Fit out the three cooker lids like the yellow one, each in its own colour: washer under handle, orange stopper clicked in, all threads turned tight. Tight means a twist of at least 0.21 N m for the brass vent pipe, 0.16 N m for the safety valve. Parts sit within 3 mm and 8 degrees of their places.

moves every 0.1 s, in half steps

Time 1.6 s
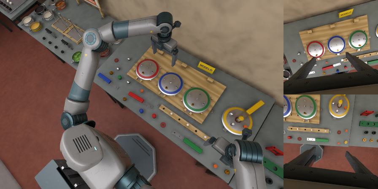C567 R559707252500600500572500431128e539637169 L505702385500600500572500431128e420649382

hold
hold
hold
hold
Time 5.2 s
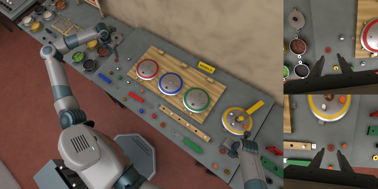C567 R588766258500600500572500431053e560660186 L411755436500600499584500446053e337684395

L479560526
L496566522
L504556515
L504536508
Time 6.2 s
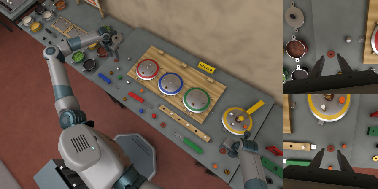C567 R588766258500600500572500431053e560661186 L410766440500600500585500447053e338688396

R497498498
L500496497
R498496496
hold
hold
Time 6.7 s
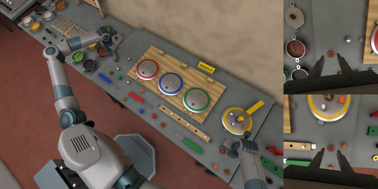C567 R588766258500600500572500431053e560661186 L411766440500600500585500447053e338688396

hold
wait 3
R498524499 L498520499
R499546502 L500542497
R500558500 L498556499e511512505
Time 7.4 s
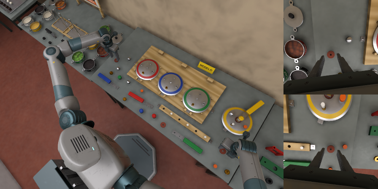C567 R588770258500600500572500431053e561662187 L410770440500600500585500447053e338689396

R500552500 L501552498
R498536499 L498534499
R498520499 L500518497
hold
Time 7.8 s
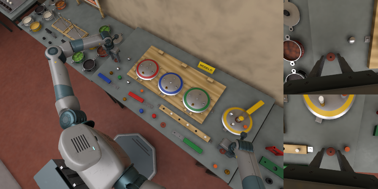C567 R588776258500600500572500431053e562664189 L411776440500600500585500447053e339690397

hold
L498500499500502500500
R498498499500500500460 L498500499500502500460
R500498497500500500460 L498498499500500500460
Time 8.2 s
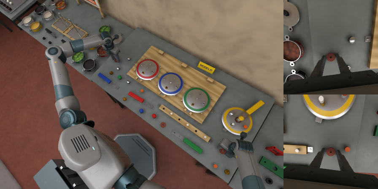C567 R588776258500600500572500431037e563665190 L411776440500600500584500446036e339691397

R498498496500500500460 L500498497500500500460
R500498497500500500490 L500498497500500500490
R498498499500500500490 L500498497500500500490
R498498499500500500490 L498498499500500500490
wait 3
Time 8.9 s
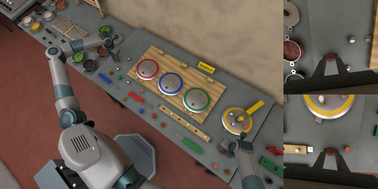C567 R588776258500600500572500431036e563664190 L411776440500600500584500446035e339691397

hold
R498474499 L500466497
R498448499 L502434497
R498418499 L517400490
R500400497 L534388480e520458502
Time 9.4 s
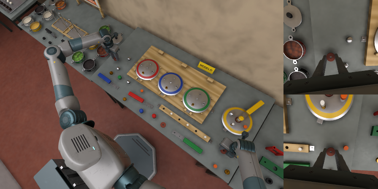C567 R588770258500600500572500431036e561662188 L411769440500600500584500446035e338689396

R500388497 L566400466e545454510
R500386497 L597422454e573454518
R500392497 L625452442e597460523
R498404499 L645476432e617466525
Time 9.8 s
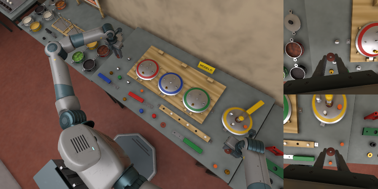C567 R588752258500600500572500431036e557656184 L424755433500600500584500446035e347682398

R498424499 L656490427e627472522
R498446499 L660496425e635476518
L659498422e641480513
R498484499 L657498426e644482505
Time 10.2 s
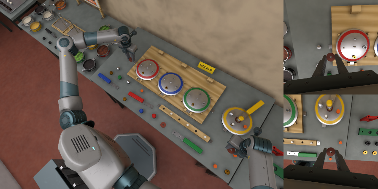C567 R588742258500600500572500431036e555652183 L450754422499600500584501446035e368677402

R498494499 L643498431
L624500441
L592504455
L564508470
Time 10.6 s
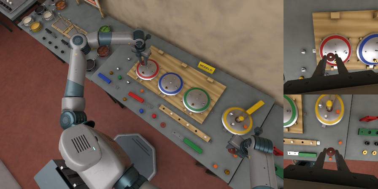C567 R589742258500600500572500431036e555652183 L471754412499600500584501446035e388675401

L534516483
L514522491
L502522497
L498518499
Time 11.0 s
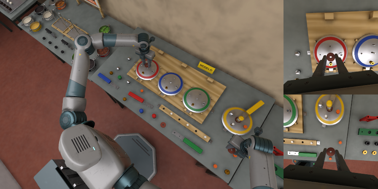C567 R588742258500600500572500431036e555652182 L476757410500600500584500446035e392677401

L497512500
hold
hold
hold
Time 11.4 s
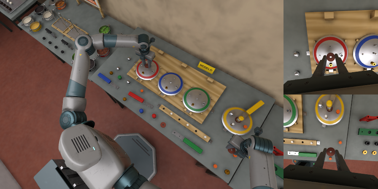C567 R588742258500600500572500431036e555652182 L476759410500600500584500446035e392678401

hold
hold
hold
R496496499 L496500499
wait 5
R500498497
R499496494500502500500
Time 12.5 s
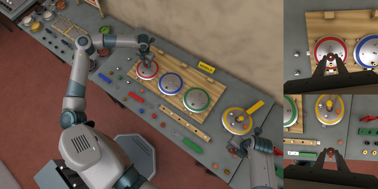C567 R588742258500600500572500431036e555652182 L476759410500600500584500446035e392678401

R501494488
R503490482500504500500
R505488476500506500500
R505486472500508500500
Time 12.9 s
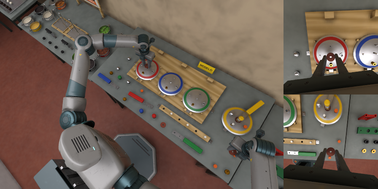C567 R589741255500600500571500429036e554652180 L476759410500600500584500446035e392678401

R507486466500508500500e492500480
R508484461500508500500e489498477
R509484457500510500500e489498475
R509482453498510499500e487500471
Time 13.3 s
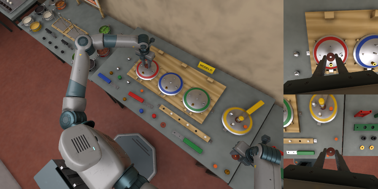C567 R591738249499600500567501426036e552653175 L476759410500600500584500446035e392678401

R509484447498512499500e486502468
R508484444498512499500e484504464
R506486443500514500500e484506461
R504488439500514500500e482508460
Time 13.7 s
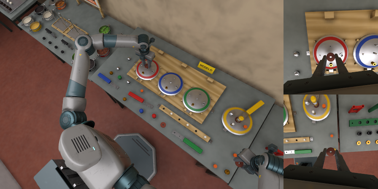C567 R592736240500600500562500421036e550654169 L476759410500600500584500446035e392678401

R503490438498516499500e482510457
R501492437498516499500e482512457
R498496437498516499500e482516457
R494500437499514502500e482520457
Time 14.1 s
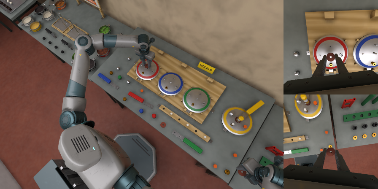C567 R593736230500600500554500416036e546656160 L476759410500600500584500446035e392678401

R493506438500514500500e483526456
R489510440498514499500e483532456
R487518446498514499500e485542455
R483524451497514500500e491560454
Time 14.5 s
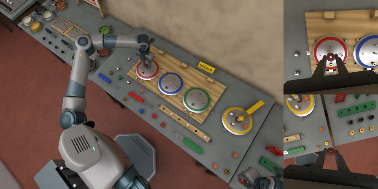C567 R592738221500600500548500412036e543662152 L476759410500600500584500446035e392678401

R481530462499512502500e500582458
R479530475e508604464
R479530488500506500500e518618478
R481524496e521626488
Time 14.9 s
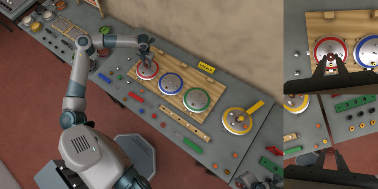C567 R589743217500600500543500410036e543677145 L476759410500600500584500446035e392678401

R486518499e523624499
R487512501e523608506
R489510502
R489510502
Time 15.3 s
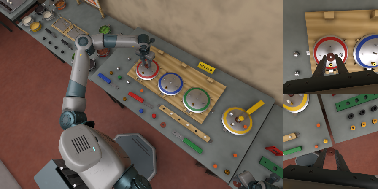C567 R588745218500600500543500410036e546694145 L476759410500600500584500446035e392678401

R488510506
R486512509500498500500e510538510
R485512514e512536514 Le506502499
R486514517500496500500e512530514
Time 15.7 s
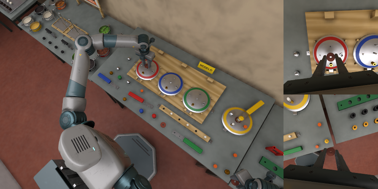C567 R586748220500600500544500410036e547698146 L476759410500600500584500446035e392678401

R485512524500496500500e516530519 Le506500499
R483512530500494500500e521534522
R484510536500492500500e525532528
R484506543500490500500e527530534
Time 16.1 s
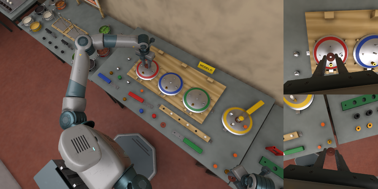C567 R584750224500600500547500412036e549702149 L476759410500600500584500446035e392678401

R485502546500490500500e528526537 L497498500
R486500547500490500500e528522540
R485496548500490500500e528516540
R485494551501488498500e529512545
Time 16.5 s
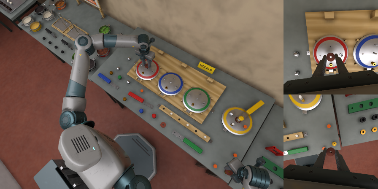C567 R582750232499600500552500414036e553705154 L476759410500600500584500446035e392678401

R485488551501488498500e529508548
R487484552500486500500e529504545
R487480552500486500500e530498551
R487478552500486500500e528494547
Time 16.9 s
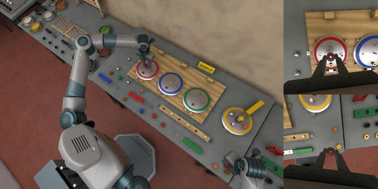C567 R581748240500600500558500418036e557705161 L476759410500600500584500446035e392678401

R488474551500488500500e526490546
R489472546500488500500e525488548
R490470545500488500500e523484544
R490468542500488500500e521482542
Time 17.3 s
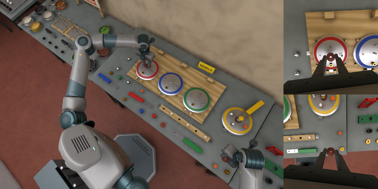C567 R580745247500600500563500422036e561703168 L476759410500600500584500446035e392678401

R491466540501490498500e520480544
R490466537501490498500e518480540
R491466533500490500500e515476538 Le506500499
R492466529500492500500e513474534
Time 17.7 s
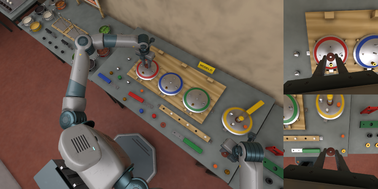C567 R578739254500600500568500426036e564700174 L476759410500600500584500446035e392677401

R493466527500492500500e511474530
R492468524e511478533
R493470520500494500500e509480526
R494472518500494500500e508482523
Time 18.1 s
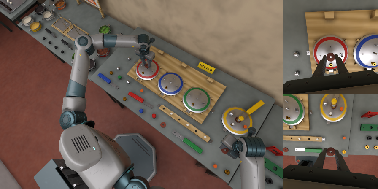C567 R578735257500600500570500428036e565696178 L476759410500600500584500446035e392677401

R495476514e506482519
R496478512500496500500e504482518
R496480509e504486515
R496484509e503488512
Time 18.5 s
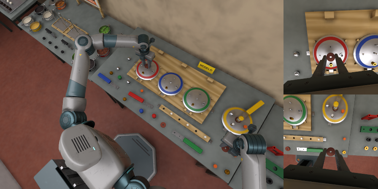C567 R577731260500600500572500430036e566693180 L476759410500600500584500446035e392677401

R495486506501498498500
hold
R497494500
R497496500500500500500
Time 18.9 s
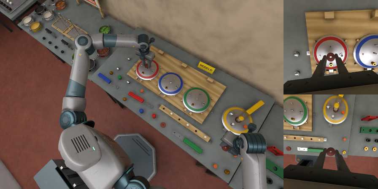C567 R577730260500600500572500431036e566692181 L476759410500600500584500446035e392677401

hold
hold
L497506500
L497512500
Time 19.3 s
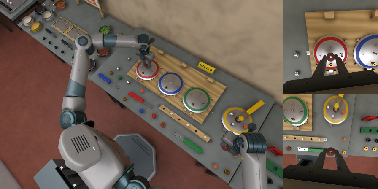C567 R577730261500600500572500431036e566692181 L476760410500600500584500446035e392677401

L496516499
L496516499
L497518498
L498518499
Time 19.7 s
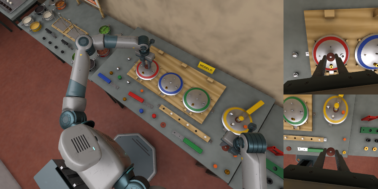C567 R577730261500600500572500431036e566692181 L475762410500600500584500446035e392679402

L498520499
L498518499
L498514499
hold
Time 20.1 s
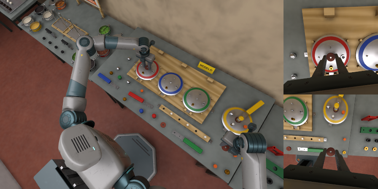C567 R577730261500600500572500431036e566692181 L475765410500600500584500446035e392680402

hold
hold
hold
R489506515 L497506500
R480514535 L497510500500500500511
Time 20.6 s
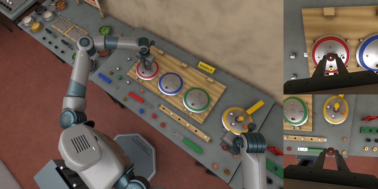C567 R577731261500600500572500431036e566692182 L476766410500600500584500446041e392681402

R463522569 L497512500
R447524597
R432526626e523484612
R422526643e520476637
